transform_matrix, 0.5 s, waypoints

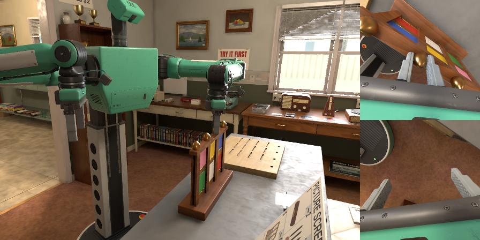R 436 -411 320, 0 0 -100, 82 -58 0, 110. L 580 65 252, 0 0 -100, 67 -74 0, 24. Base. Camera 1106 -704 527, -66 71 -25, 73 68 1
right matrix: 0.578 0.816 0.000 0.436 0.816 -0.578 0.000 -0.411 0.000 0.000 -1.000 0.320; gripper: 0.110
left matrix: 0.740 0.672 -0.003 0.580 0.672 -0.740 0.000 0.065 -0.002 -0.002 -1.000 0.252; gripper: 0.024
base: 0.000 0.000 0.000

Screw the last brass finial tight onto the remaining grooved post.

right matrix: 0.578 0.816 0.000 0.437 0.816 -0.578 0.000 -0.411 0.000 0.000 -1.000 0.320
left matrix: 0.914 0.406 -0.003 0.580 0.406 -0.914 -0.002 0.065 -0.004 0.000 -1.000 0.252; gripper: 0.000
